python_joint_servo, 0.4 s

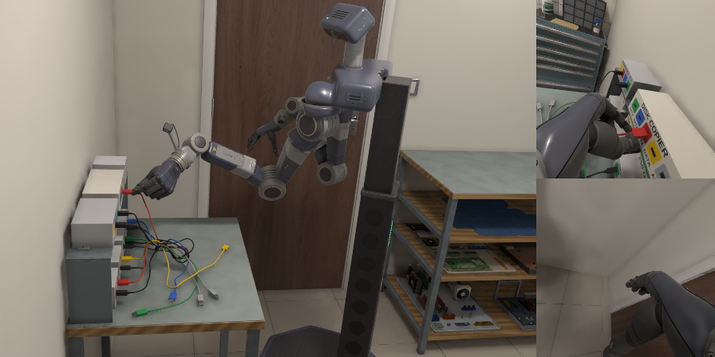R joints 27 5 -3 128 14 -98 -17, 390 -279 134, 0 0 -100, 100 0 0, 96, tips 15 -12 123, 21 106 124, 4 106 125, -13 107 122, -28 104 102. L joints -22 36 51 94 -69 -62 107, 528 491 214, 71 45 -54, 53 -85 0, 0, tips 14 -38 123, 16 -54 125, 6 -44 68, -10 -41 60, -22 -40 55. Torso joints 662. Base. Camera -224 1760 834, 26 -90 -36, -95 -30 8
right.servo_j([0.468, 0.088, -0.060, 2.234, 0.251, -1.711, -0.293])
right.gripper.move(0.096)
right.move_thumb(0.015, -0.012, 0.123)
right.move_index(0.021, 0.106, 0.124)
right.move_middle(0.004, 0.106, 0.125)
right.move_ring(-0.013, 0.107, 0.122)
right.move_little(-0.028, 0.104, 0.102)
left.servo_j([-0.392, 0.625, 0.891, 1.642, -1.196, -1.088, 1.875])
left.gripper.move(0.000)
left.move_thumb(0.014, -0.038, 0.123)
left.move_index(0.016, -0.054, 0.125)
left.move_middle(0.006, -0.044, 0.068)
left.move_ring(-0.010, -0.041, 0.060)
left.move_little(-0.022, -0.040, 0.055)
torso.move(0.662)
base.move(0.000, 0.000, 0.000)

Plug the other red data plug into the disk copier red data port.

right.servo_j([0.467, 0.091, -0.061, 2.231, 0.249, -1.710, -0.291])
left.servo_j([-0.384, 0.641, 0.883, 1.619, -1.210, -1.086, 1.886])
left.move_thumb(0.016, -0.052, 0.119)
left.move_index(0.019, -0.039, 0.119)
left.move_middle(0.006, -0.044, 0.065)
left.move_ring(-0.010, -0.042, 0.057)
left.move_little(-0.022, -0.041, 0.053)
base.move(0.000, 0.000, -0.001)
